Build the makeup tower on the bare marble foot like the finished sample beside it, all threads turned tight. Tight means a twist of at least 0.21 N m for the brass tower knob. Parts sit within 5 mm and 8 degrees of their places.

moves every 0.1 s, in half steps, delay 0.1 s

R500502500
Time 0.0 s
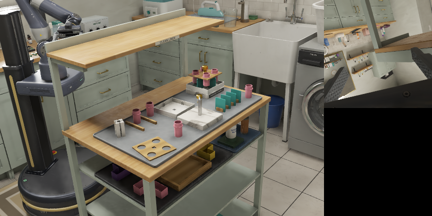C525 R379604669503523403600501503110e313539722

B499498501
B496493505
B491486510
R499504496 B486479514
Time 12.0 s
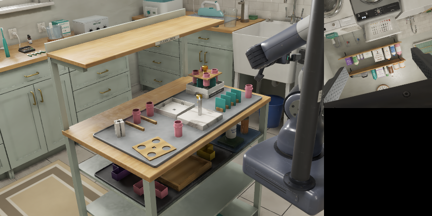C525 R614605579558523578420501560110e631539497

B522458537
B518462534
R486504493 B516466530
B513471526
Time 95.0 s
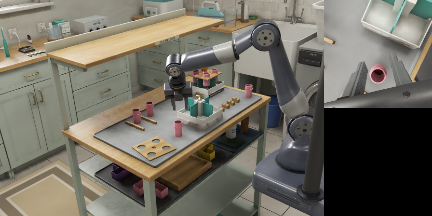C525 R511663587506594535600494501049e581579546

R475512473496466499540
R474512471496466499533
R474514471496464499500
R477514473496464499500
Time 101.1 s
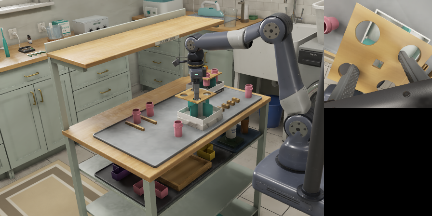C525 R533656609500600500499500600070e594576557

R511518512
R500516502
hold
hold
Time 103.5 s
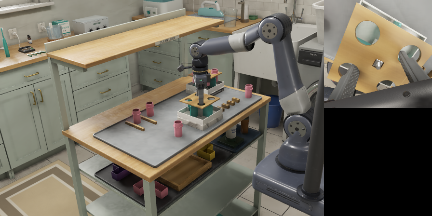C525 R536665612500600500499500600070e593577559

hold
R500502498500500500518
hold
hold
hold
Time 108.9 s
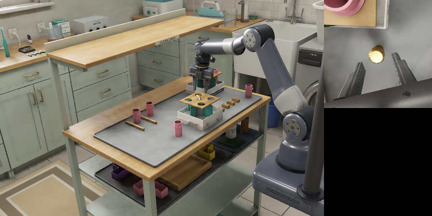C525 R541677662496600506590506457048e585594588

R496534501488500493500
R498528499493500496500
R500522498
R500512498
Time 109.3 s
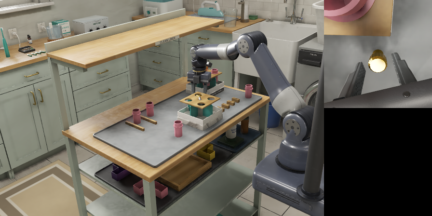C525 R540684663500600500590499456048e582600593

hold
hold
R500502498500500500474
hold
hold
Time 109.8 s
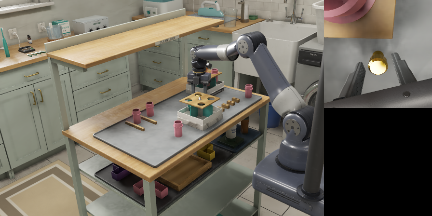C525 R540684663500600500590500456040e582600593

hold
R499500496
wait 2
R499500496500500500490
hold
R501500498
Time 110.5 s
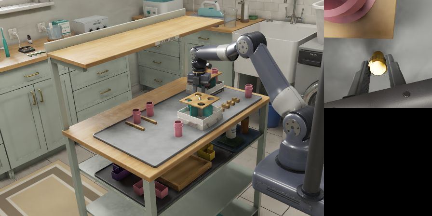C525 R540684663500600500590500457028e582600593

hold
hold
hold
R499480496
R499460494500498500500
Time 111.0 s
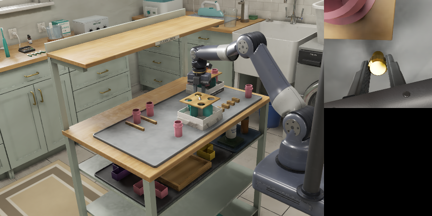C525 R540684663500600500590499457028e582600592

R498450482502488500500
R496450468500478500500
R495448456500470500500
R494452450500466498500
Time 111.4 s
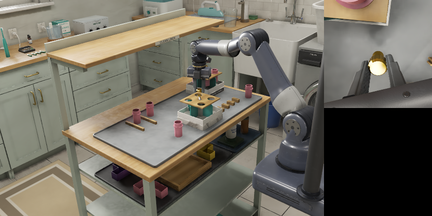C525 R540673659500600500594500467028e584594587

R493452448500464498500
R496454450500464500500
R496456450500464500500
R494458450500464500500
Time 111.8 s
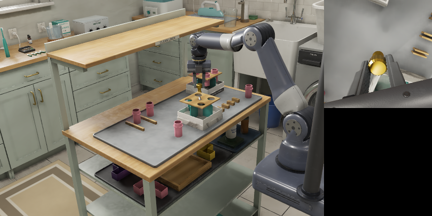C525 R539662648500600500600500494028e587587578

R493462448498464500500
R495466448498464500500
R494472450500464500500
R493478448500462500500
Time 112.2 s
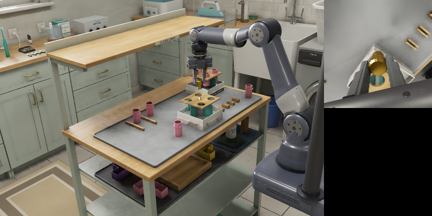C525 R538654637500600500598500521028e590582570

R493484448500464500500
R493490448500464500500
R494494450500464498500
R494494450500464498500
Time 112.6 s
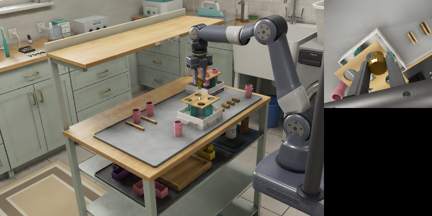C525 R537651627500600500588500548028e592579564

R496496450500464500500
R496496451500464500500
R495496454498466500500
R494500460498474500500
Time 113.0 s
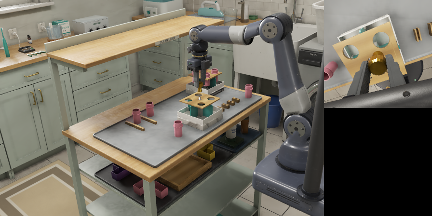C525 R536650616500600500571500570028e595576558

R496510474500484500500
R497520486500492500500
hold
R500506498
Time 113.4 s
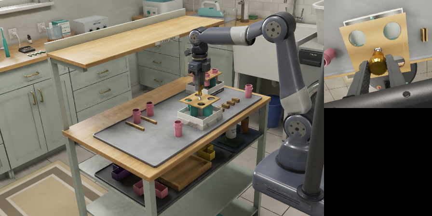C525 R535652612500600499563500577028e595576557

hold
hold
hold
R500504498
R500508498
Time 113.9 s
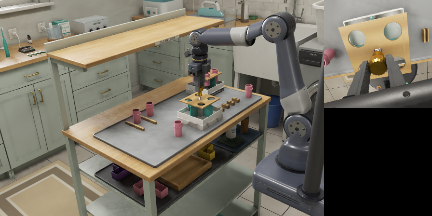C525 R536653612500600499563501577028e596576557

R498512499
R498512499
R500510498
R500510498
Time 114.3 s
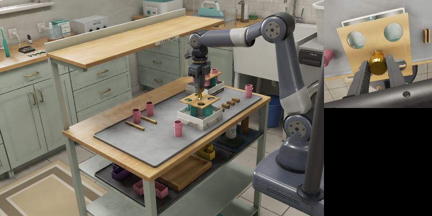C525 R536655612500600499563501577028e595576557

R499510496
R499510496
R499506496
R499500496
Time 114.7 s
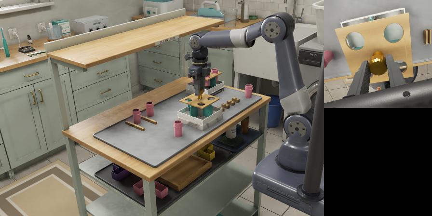C525 R536656612500600499563500577028e595576557

hold
hold
hold
hold
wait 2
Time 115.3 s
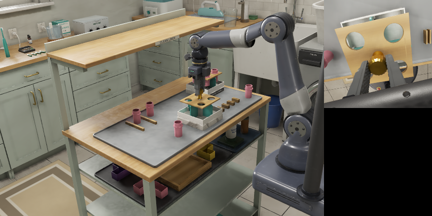C525 R536656612500600499563500577028e595576557

R499500496500506500500
R499502496500522500500
R499504496500544500500
R499506496500570498500
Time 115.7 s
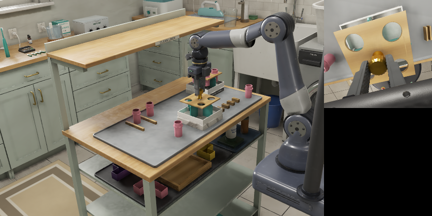C525 R536656612500600499576500565028e595576557

R499508496500586498500
R499506496500592498500
R499506496500596498500
R499506496500596498500
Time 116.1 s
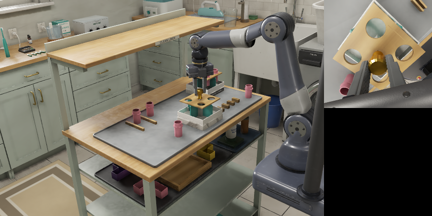C525 R536656612500600500600500504028e595576557

R499504496500594498500
R499504496498596499500
R499504496498596499500
R499504496500594498500
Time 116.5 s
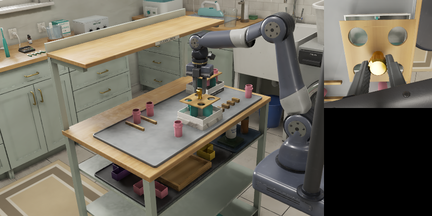C525 R536656612500600500578500437028e595576557

R499504496500594498500
R499504496498594499500
R499504496498594500500
R499504496498594500500
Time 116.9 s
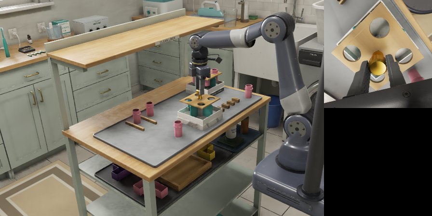C525 R536656612500600500518500402028e595576557

R499504496498594499500
R499506496498590499500
R499506496498558500500
hold
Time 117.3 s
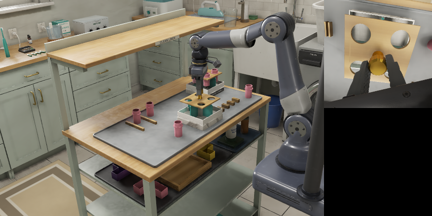C525 R536656612500600500460500409028e595576557

hold
hold
R499500496500500500500
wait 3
R499500496500500500500
hold
hold
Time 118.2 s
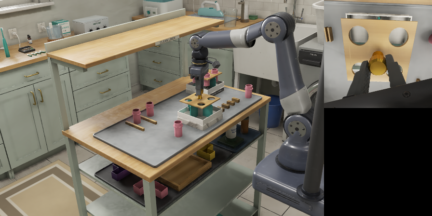C525 R536656612500600500457500410028e595576557

hold
R499504496498480500510
R499506496498458499500
R499506496500430498500
R498502499500406500500
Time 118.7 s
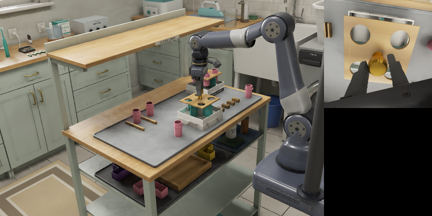C525 R536657612501600499478500403038e595576557

R500500498500394500500
R500502498500392500500
R498502499500396500500
R498502499502394500500
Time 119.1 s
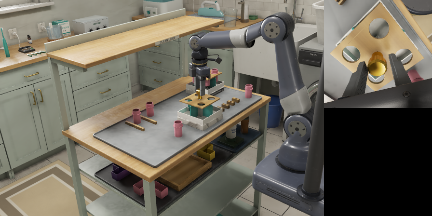C525 R536657612501600500553499415038e595576557

R500502498502392500500
R499502496500394500500
R498502499500392500500
R498502499500394500500
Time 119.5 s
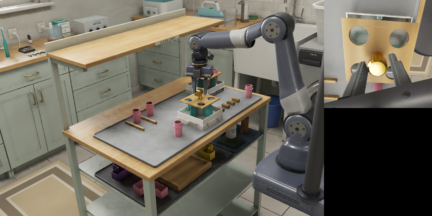C525 R536657612500600500598500480038e595576557

R500502498500394500500
R499502496500394500500
R499500496502394500500
R498500499502392500500
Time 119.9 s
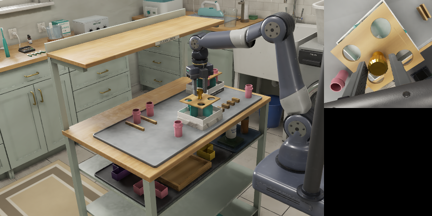C525 R536657612500600500583500557038e595576557

R498502499501394498500
R498504499500394498500
R499502496500394500500
R500502498500394500500
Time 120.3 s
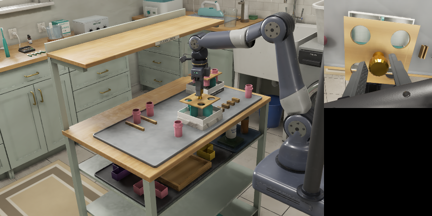C525 R535657612500600500516500599038e595576557

R500502498502394500500
R498502499502396500500
R497500497500392500500
R499502496500392500500
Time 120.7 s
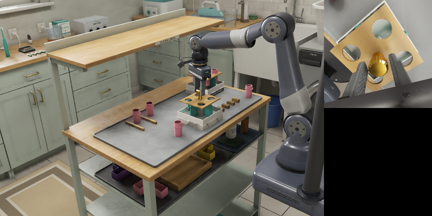C525 R535657612500600501440499580038e595576557

R500502498500396500500
R500502498502394500500
R498502499502392500500
R497502497500392500500
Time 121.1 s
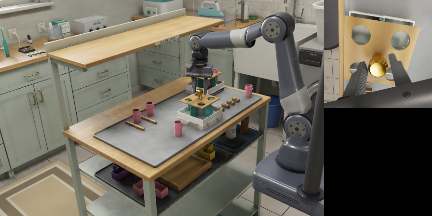C525 R535657612500600500401500513038e595576557

R499502496500392500500
R500502498502402500500
R500500498502438500500
R498502499500478500500
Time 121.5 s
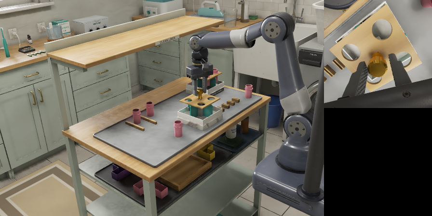C525 R535657612500600500418500443038e595576557

hold
R500502498500500500484
hold
hold
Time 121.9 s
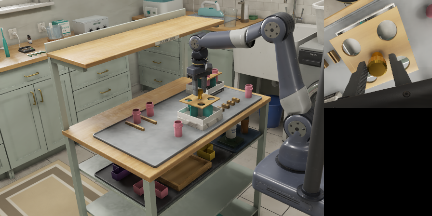C525 R536657612500600500421500439031e595576557

hold
R497502497500508500500
R497502497500544500492
R497502497500582500500
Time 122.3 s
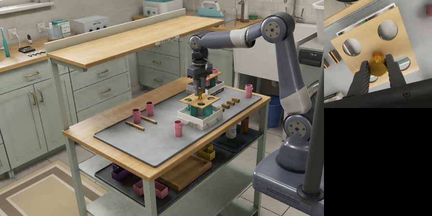C525 R536657612500600500417500444029e595576557

R497502497500600500500
R497502497498604500500
R497502497498602500500
R497502497500604500500
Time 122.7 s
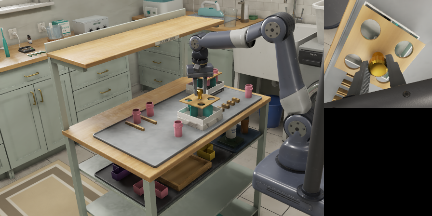C525 R536657612500600500401500514029e595576557

R497502497500602500500
R497502497498602500500
R497502497500602500500
R497502497500604500500
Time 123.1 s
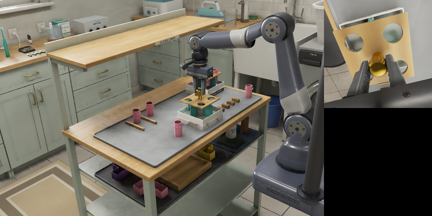C525 R535657612500600500439500579029e595576557

R497502497498602500500
R499502496500602500500
R499502496500602502500
R499502496499602502500
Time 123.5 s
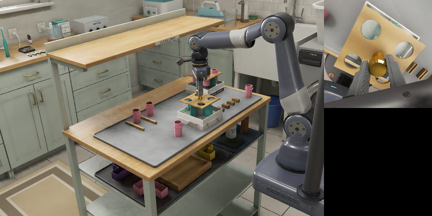C525 R535657612501600501512499599029e595576557

R499502496498604500500
R499502494498604500500
R499502494498604500500
R499502494498602500500
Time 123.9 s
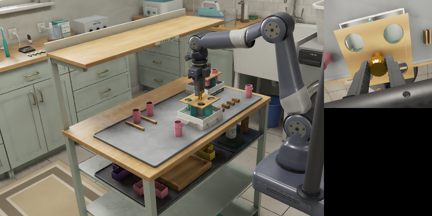C525 R536657612501600501578499562029e595576557

R499502494498602500500
R499502494498602500500
R497502495498602500500
R497502495499604502500
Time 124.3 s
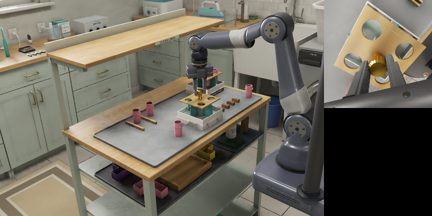C525 R536657612501600501600499491029e594576557

R497502495499604502500
R497502495499602502500
R497502495499600502500
R497502495500602502500
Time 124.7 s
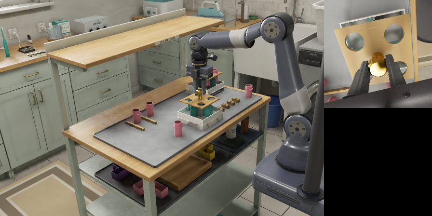C525 R536657612501600500565499424029e594576557

R497502495500604500500
R497502495500602500500
R497502495500602502500
R497502495500596502500
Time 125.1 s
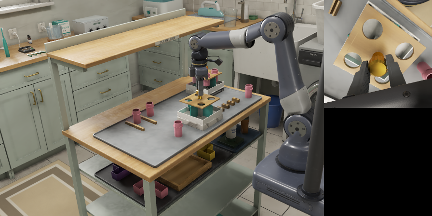C525 R536657612501600500493500400029e595576557

R497502495500560500500
R497502497498522500500
hold
hold
